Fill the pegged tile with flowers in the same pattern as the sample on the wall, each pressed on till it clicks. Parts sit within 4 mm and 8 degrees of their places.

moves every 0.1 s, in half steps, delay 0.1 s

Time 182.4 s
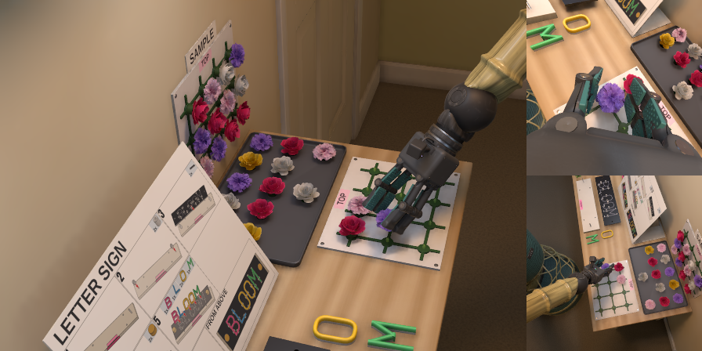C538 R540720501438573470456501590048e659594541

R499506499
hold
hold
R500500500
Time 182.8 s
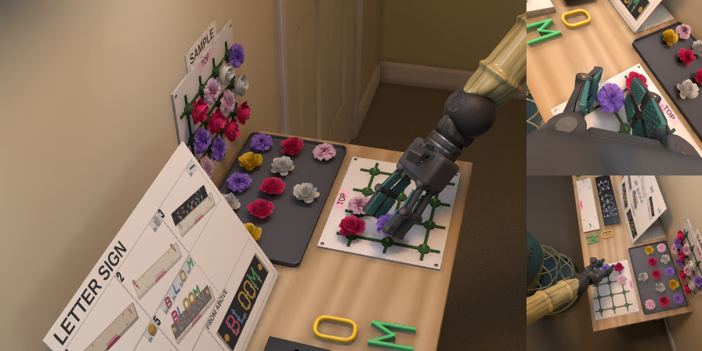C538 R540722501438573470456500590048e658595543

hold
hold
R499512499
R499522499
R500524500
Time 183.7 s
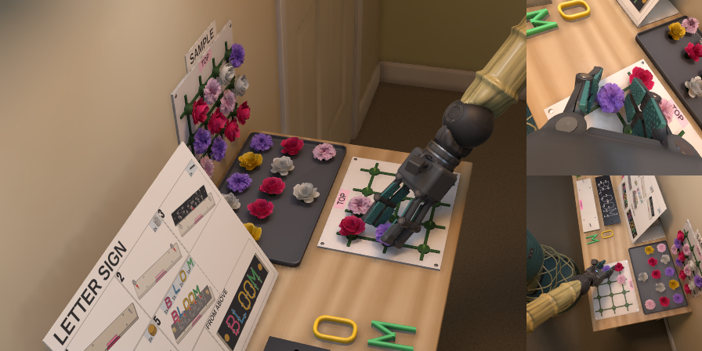C538 R540727501438572469456501590048e657601548

R500520500
hold
R500520500
hold
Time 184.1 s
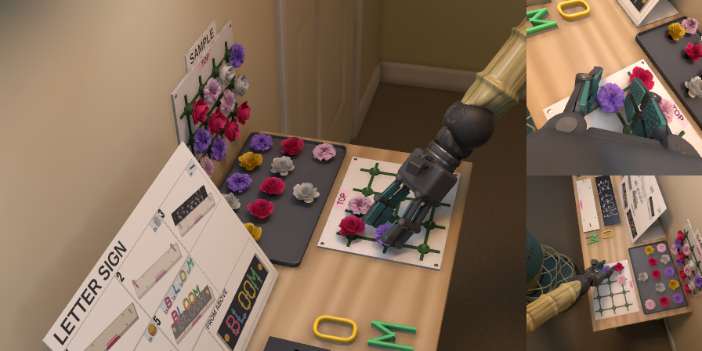C538 R540728501438572470456500590048e657602549

hold
R500510500
R500502500500500497518
R501500499
hold
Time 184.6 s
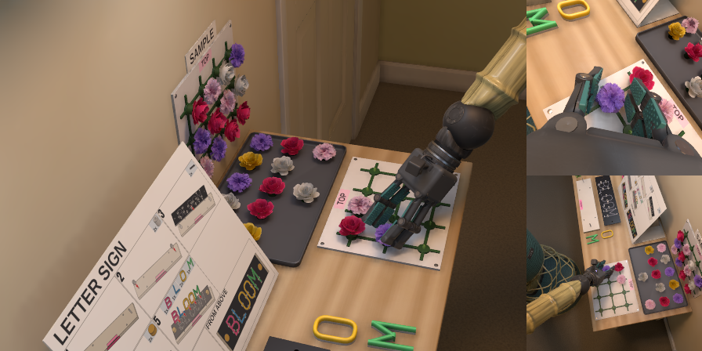C538 R540728501438573470456500590053e657601548

R500498500
R499496501
R500478500
R499458501
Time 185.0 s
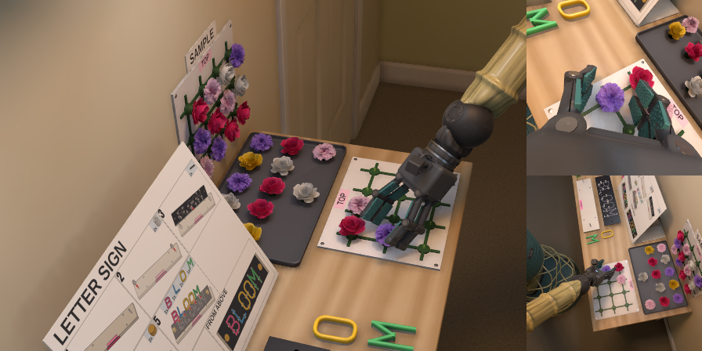C538 R540727501439573470456500590066e656600547

R489442515500502500500
R475440535500506500500
R459464563500510500500
R445488586500512503500e480506502
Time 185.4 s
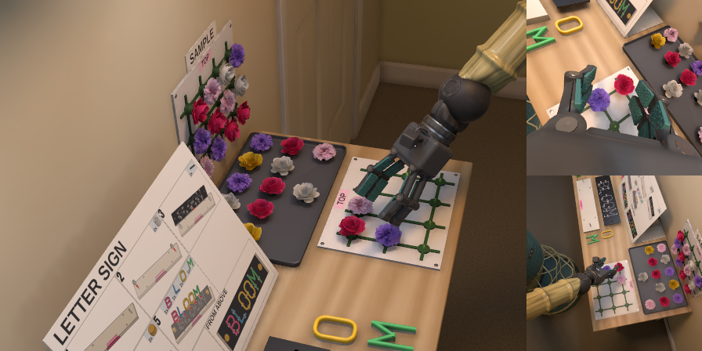C538 R536715506437573472459500591066e659590537

R439504597500514503500e472522517
R440506596500514500500e468522515
R447502582501514501500e467518511
R455502569501512501500e470514508
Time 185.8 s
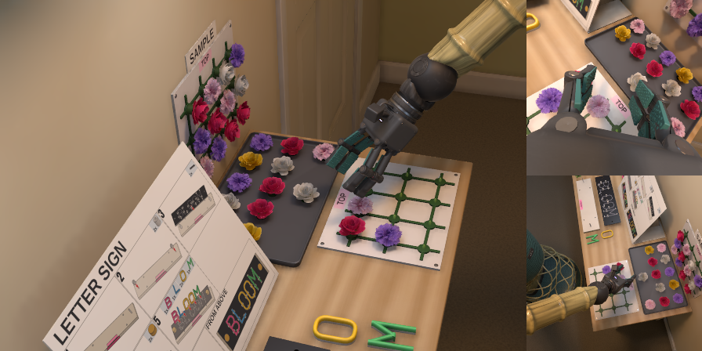C538 R524715527435572478468500595066e653593538

R465504555e474514507
R475504538501504501500e481512506
R485502519
R493502504
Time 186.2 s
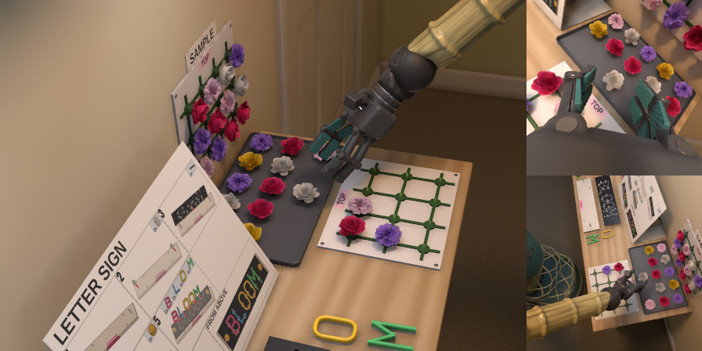C538 R517716537433572481472500596066e647595539

hold
hold
hold
R490510495
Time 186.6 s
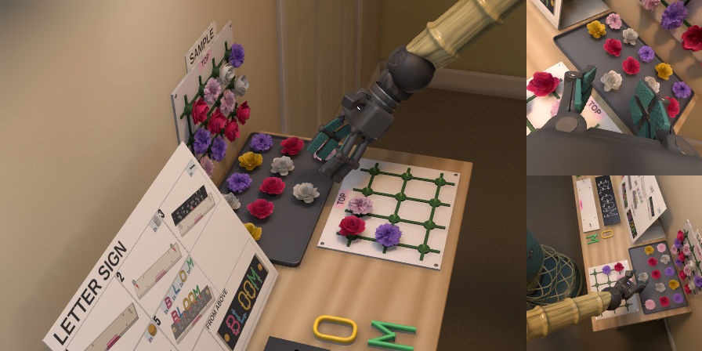C538 R516716538433572481473499596066e646596540

R479524492
R468538488
R461540486
R464538489
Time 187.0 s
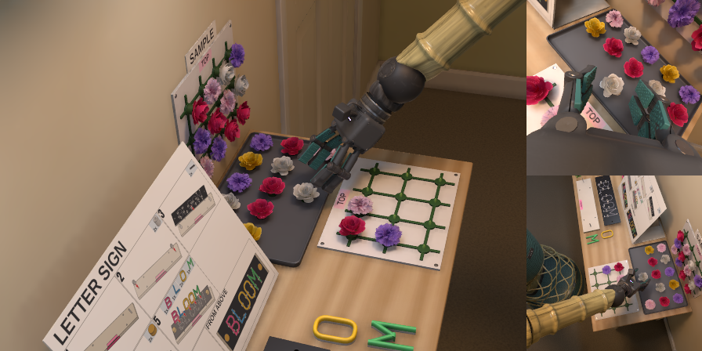C538 R511722536433572481473500596066e641599541

R469532490499500501500
R479522494
R489512496
R495504497500500500500
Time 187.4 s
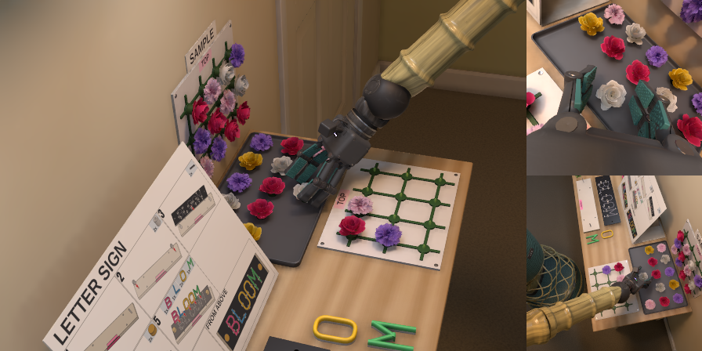C538 R505729534433571481473500596066e634606544

hold
hold
R500500500500500500468
hold
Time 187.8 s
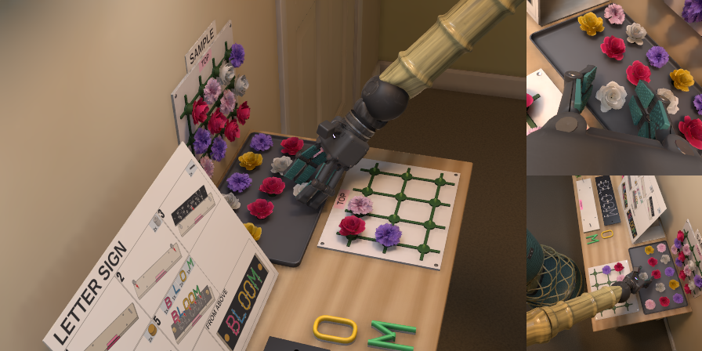C538 R505729534433572481473500596066e633607545

hold
hold
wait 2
R501496499
R507482502
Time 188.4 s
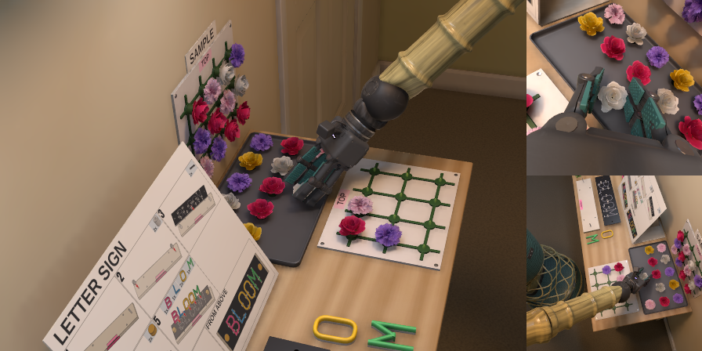C538 R505729534433572481472500596044e633607545

R514466504
R525450504500498500500
R535440506500494500500
R556448506500488500500
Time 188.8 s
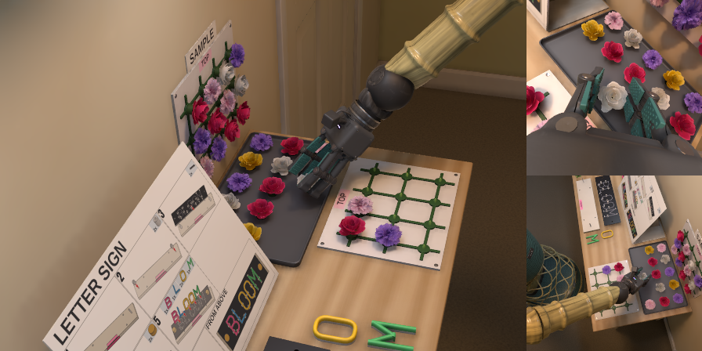C538 R508722535433571480472500596044e638601542

R576466508500486500500
R587486508500484500500
R590500508499484499500
R573516505500486497500
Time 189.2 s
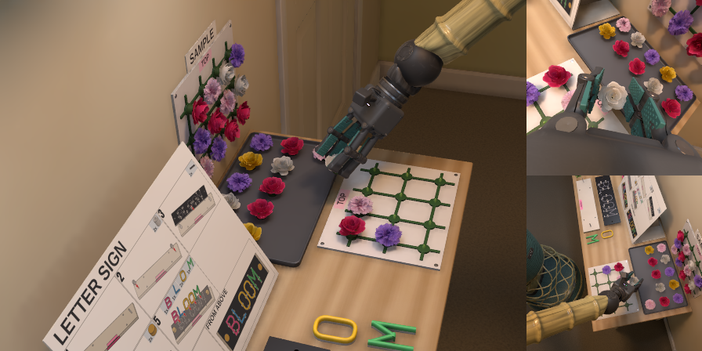C538 R523714536434571474463499593044e653595541

R551528503501490499500
R525534502
R508530501
R501518499
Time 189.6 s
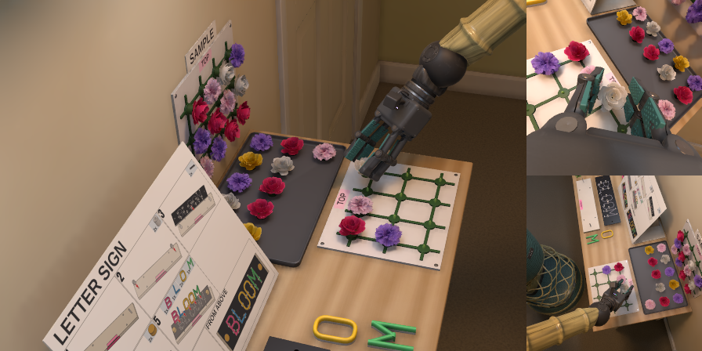C538 R535719537437571470457500590044e661598546

R499508499
R500504500
hold
hold
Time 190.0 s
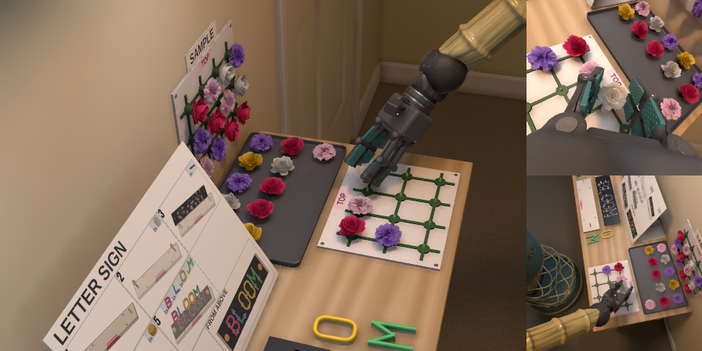C538 R535722537437572470456500590044e661599547

hold
R501512499
R504524499
R503526500
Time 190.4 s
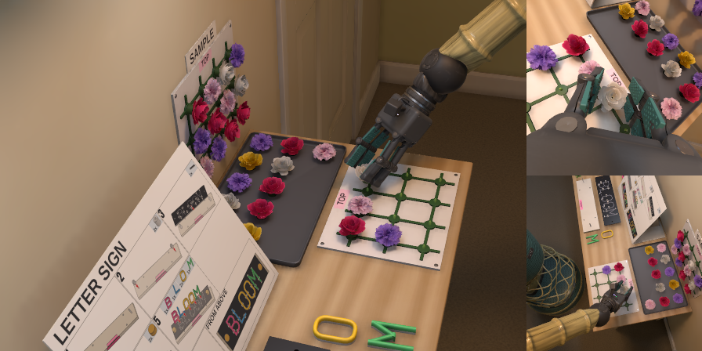C538 R536723537437572470456500590044e661600548

R501520499
R500518497
R500520500
R499516501
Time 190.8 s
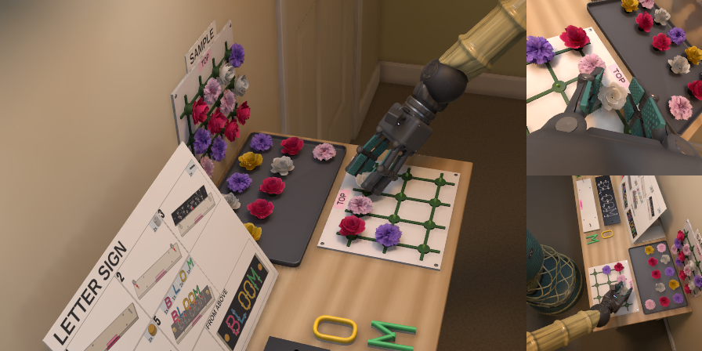C538 R536728537437571470456500590044e660604551

R499518501
R500520503501500499500
hold
hold
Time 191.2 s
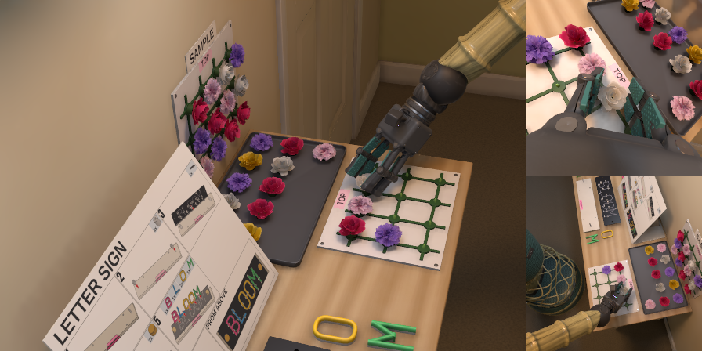C538 R536728537437571469456500590044e660604552

R500510500
R500500500501500499521
hold
R500496500
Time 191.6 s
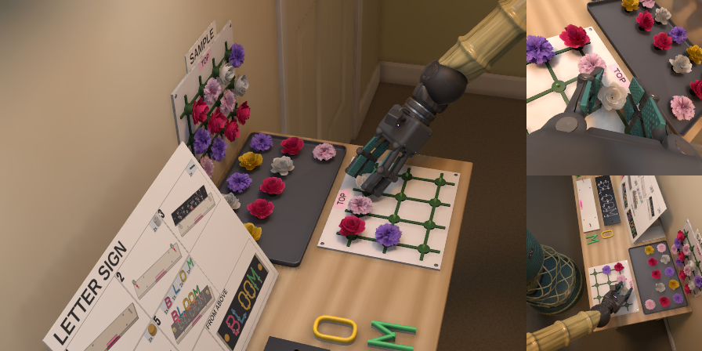C538 R536728537437571469456501590049e661604551

hold
R500496497
R499482499
R497462500
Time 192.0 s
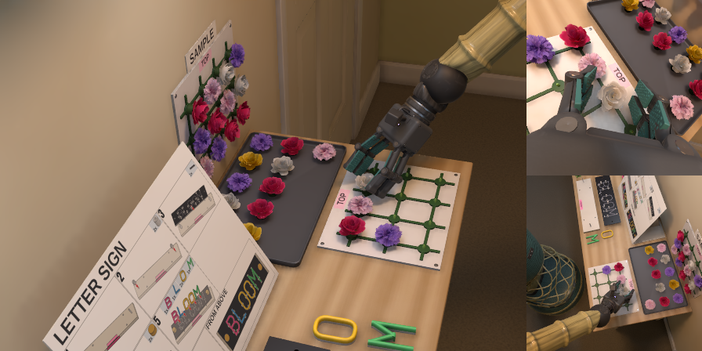C538 R536728537437571469456500590066e660603551

R486446502e501464467
R468440507e487466464
R440460513e454482472
R415484516e427502484
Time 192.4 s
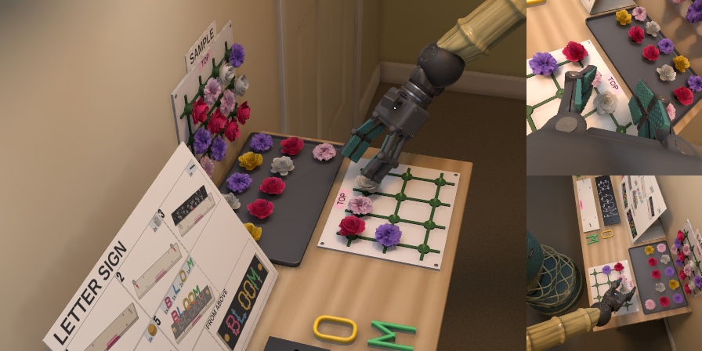C538 R533717538437571469456500590066e660597544

R402500520e415518492
R405504520e417524493
R415502519e428524494
R428502515e439522495
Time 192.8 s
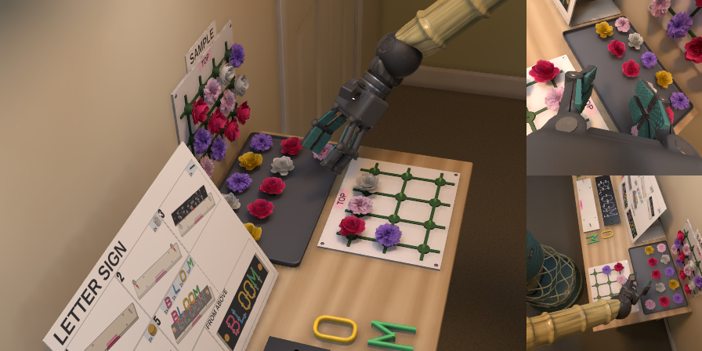C538 R513715542438572469456501590066e642599541

R445502514e455518497
R461502510e470516500
R479502503e484510500
R492504499e493506501
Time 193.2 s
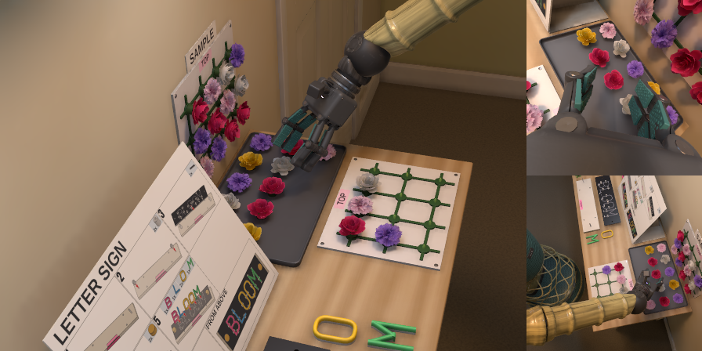C538 R500716545437572469456500590066e631603540

R497502500e500502503
Re501502501
hold
hold
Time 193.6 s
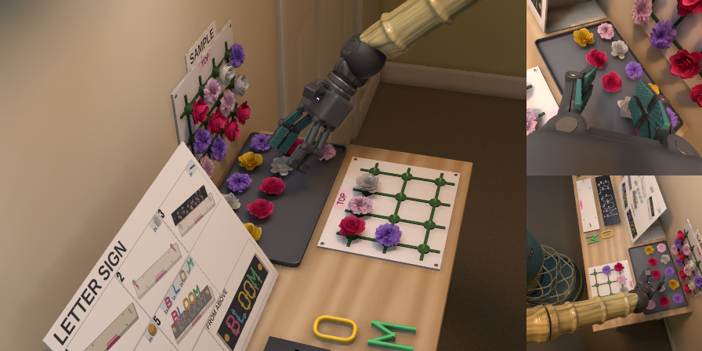C538 R499717545437571469456500590066e630603540

hold
R492510494
R482522489
R471536485
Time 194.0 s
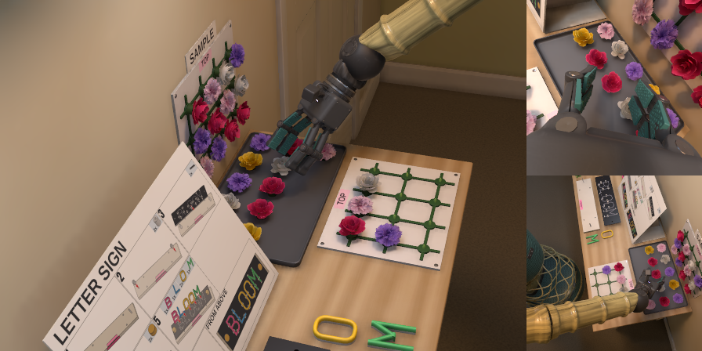C538 R498718544437571469456500590066e629604540

R466542482
R467540481
R473532484
R481520490
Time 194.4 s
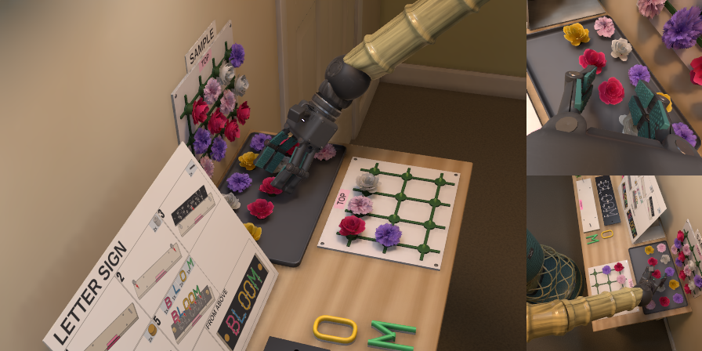C538 R491726541437572469456500590066e622610541

R489514494
hold
R499500499501500499500
R500498500501500499468
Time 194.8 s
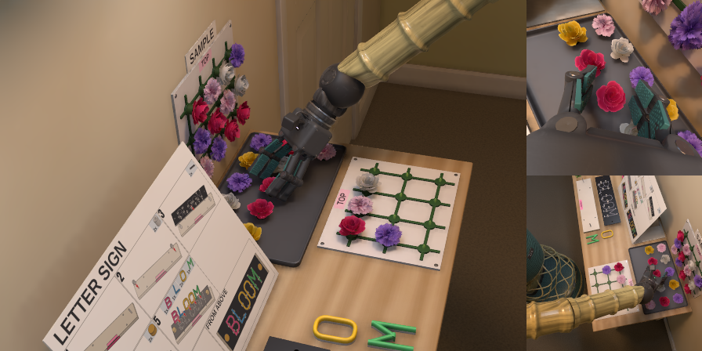C538 R489729540437572469456500590066e619613541

hold
hold
hold
R501496499
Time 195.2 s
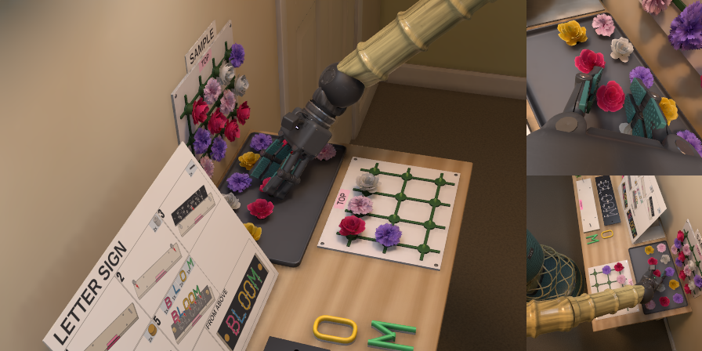C538 R489729540438572470456500590048e618612540

R507480502
R515462505
R530442503
R545436500e555452489
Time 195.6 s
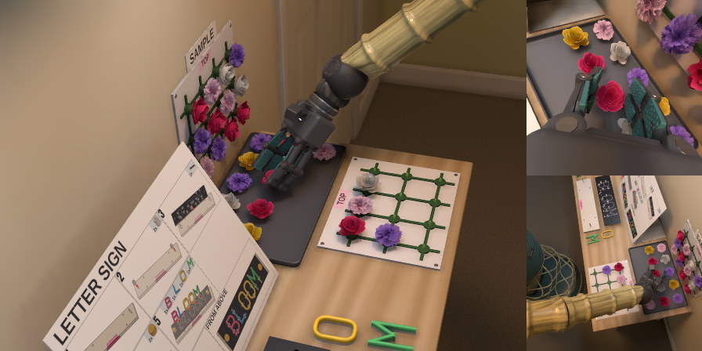C538 R491723540437572470456500590048e621609539

R569452484
R589476464
R598492454
R599498449
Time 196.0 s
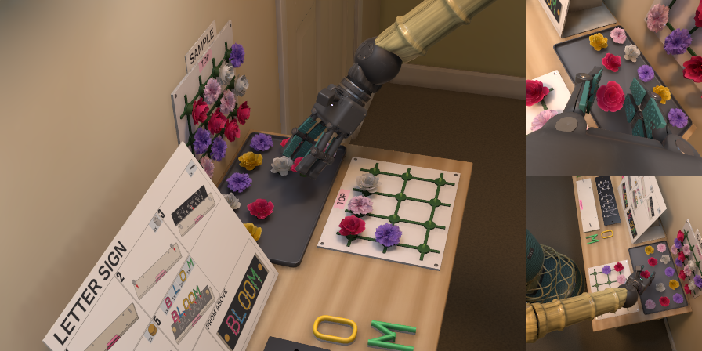C538 R507714535437572470457499590048e635599538

R599500449
R598500451
R598500451
R595504451
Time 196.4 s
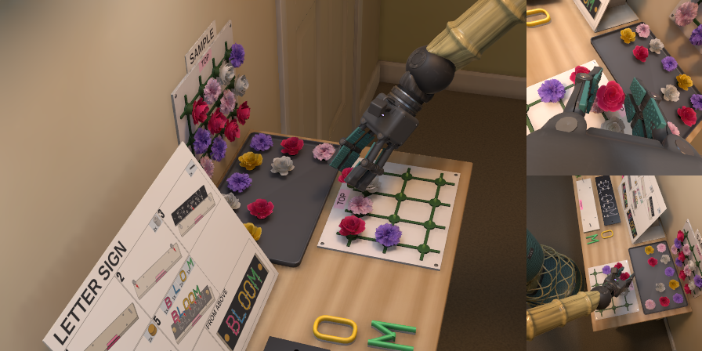C538 R529714525437572470457499590048e654593540

R580514458
R559526470
R531534483
R512532495
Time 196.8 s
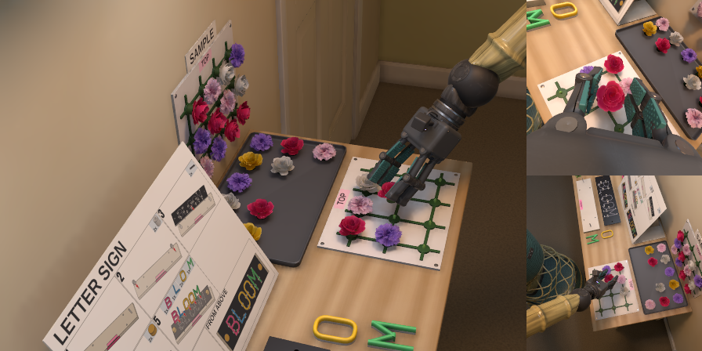C538 R545718517437572470456500590048e668593542

R501522499
R499510499
hold
hold
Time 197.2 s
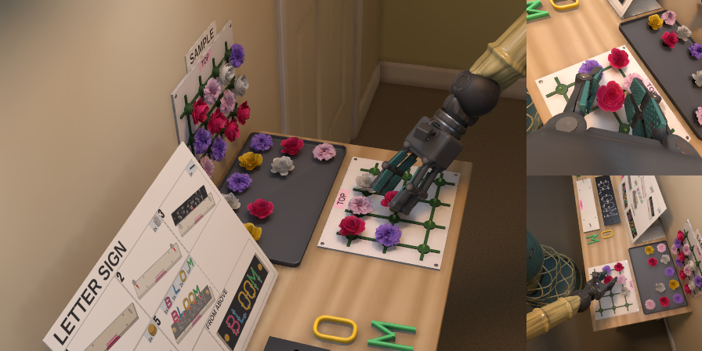C538 R545722517438572470456500590048e668596545

R500500500
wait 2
R500512500
R503522500
R503524500
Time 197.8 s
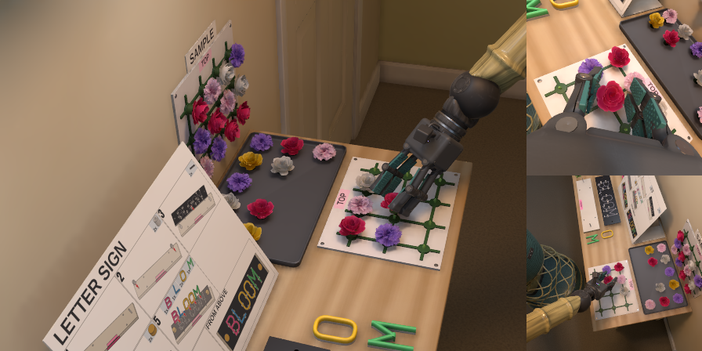C538 R546724517438572470456500590048e667597546

R500520500
R499520499
R500518500
R500518500
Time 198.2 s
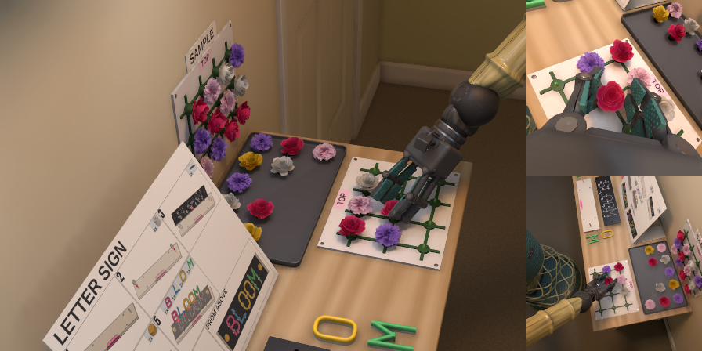C538 R546727517437572470456499590048e667601550

R499522501
hold
hold
R500510500
R500502500499500499517
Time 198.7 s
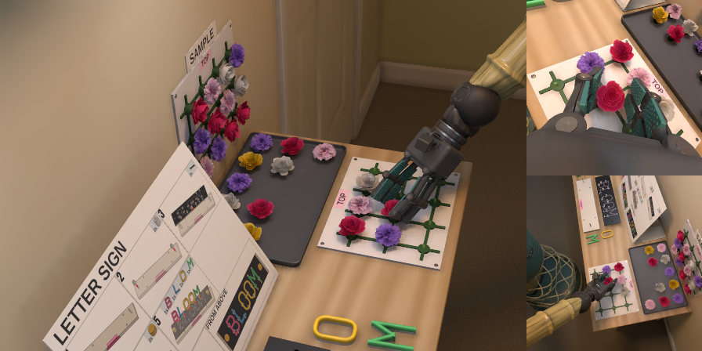C538 R546727517437571470456499590048e667602551

R500500500
R500498500
hold
R500494497
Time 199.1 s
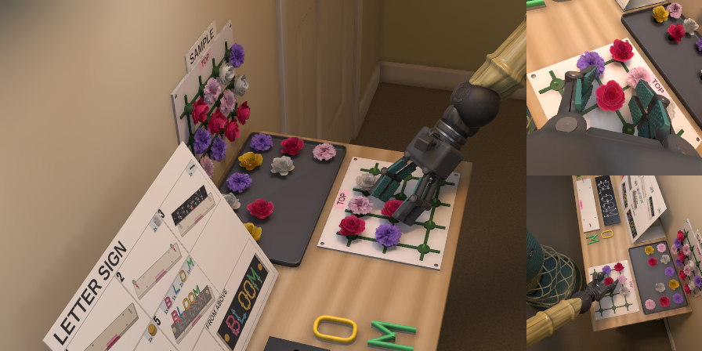C538 R546727517437572470456500590066e667602550

R500480500
R499464501
R495448512
R490442531
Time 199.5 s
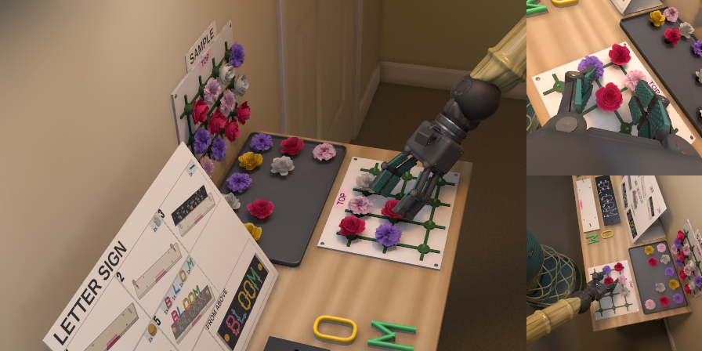C538 R546723517437572470456500590066e668598547

R479458558e497474473
R472482580e485496495
R467498593500500497500e477510507
R467500593e472514511
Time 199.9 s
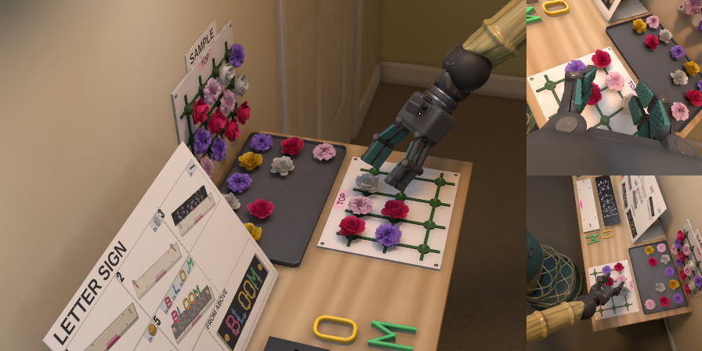C538 R542714529437572470456500590066e668592541

R469500592
R469500592
R467502593
R469502592501502499500
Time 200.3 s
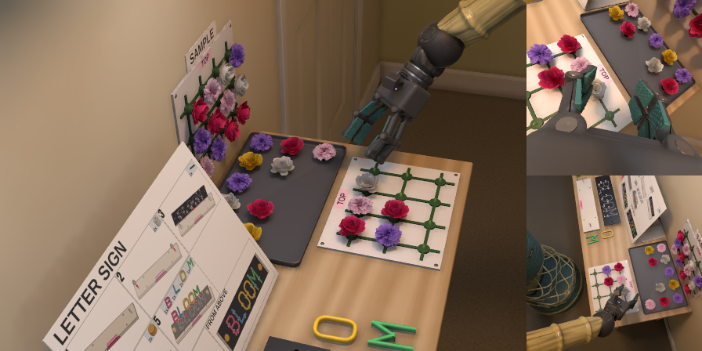C538 R535714549439573469456501590066e661596544

R472502580
R476500567
R481500551
R488500538
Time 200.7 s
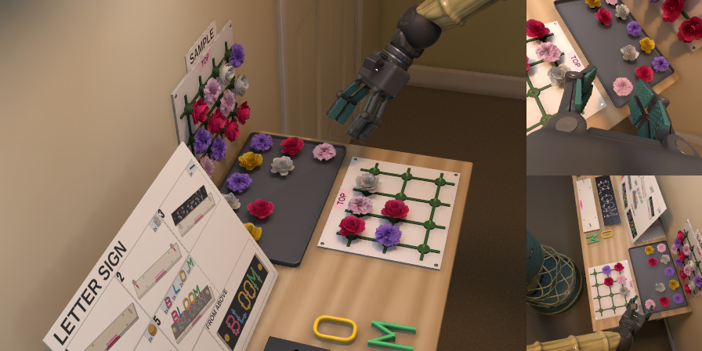C538 R529715567439573470456501590066e654601547

R492500518
R494502502
hold
hold
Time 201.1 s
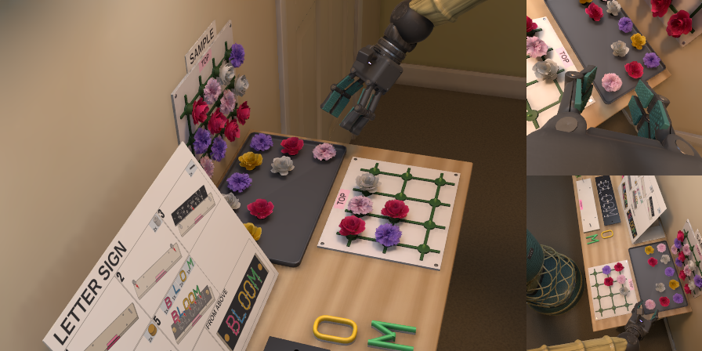C538 R527715572439573470456500590066e652603548

hold
hold
hold
R490512495
R481524490
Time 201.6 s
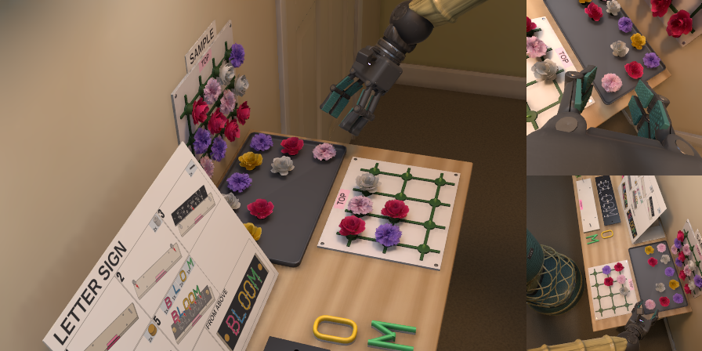C538 R527715572439573470457500590066e652603548

R471536485
R466540482
R466540482
R471534485
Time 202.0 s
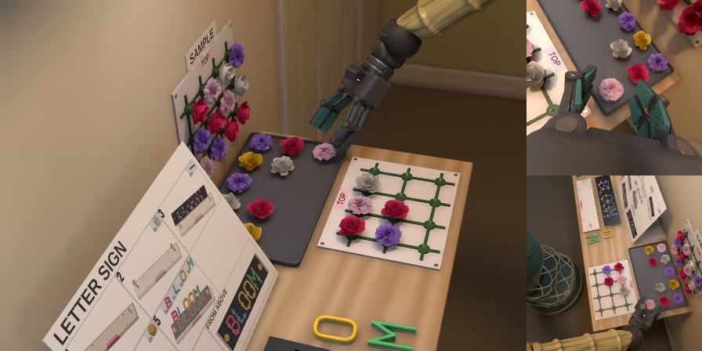C538 R521724569439573470456500590066e646607550

R481522490
R489512494
R495504497
hold
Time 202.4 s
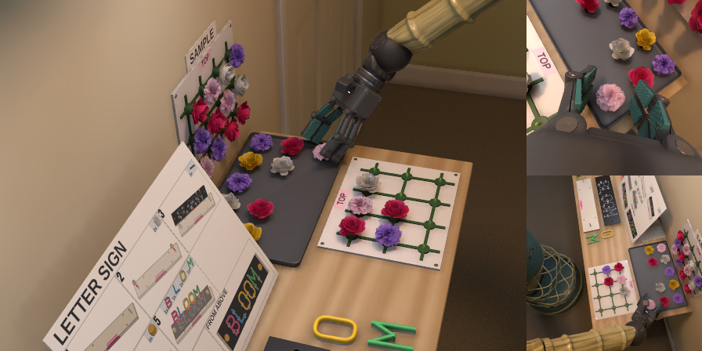C538 R517728567439573470456500590066e641611551

hold
R501500499500500500468
hold
hold
hold
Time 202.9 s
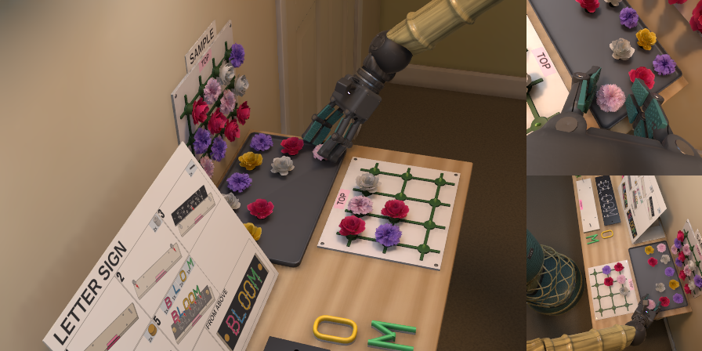C538 R517728567439573470456500590050e641611551

R504488502
R510470505
R520450501
R530436495
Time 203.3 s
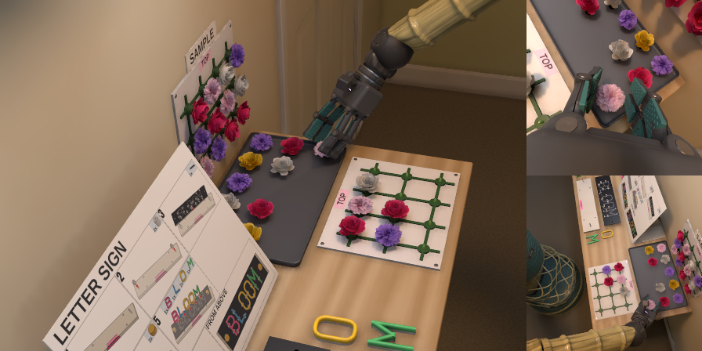C538 R518725568439573470456500590049e642609550

R539440471e550454475
R544464435
R547486408
R546496401
